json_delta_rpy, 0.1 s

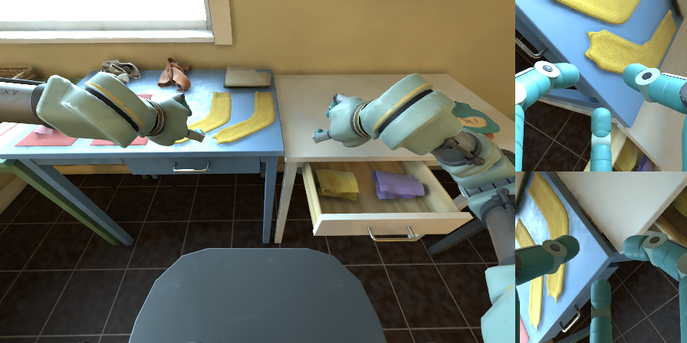R 516 -177 990, 76 6 -64, -64 -5 -77, 40, tips 0 -28 147, 24 14 146, -24 14 146. L 519 171 990, 76 -8 -64, 64 -6 77, 40, tips 0 28 147, 24 -14 147, -24 -14 147. Base. Head 0 49. Camera 103 -1 1295, 66 0 -75, 0 -100 0

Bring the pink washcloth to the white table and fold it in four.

{"left": {"position": {"x": -0.2, "y": 0.3, "z": 0.1}}, "base": {"forward": 4.8, "left": 31.6, "turn_left": 0.0}}
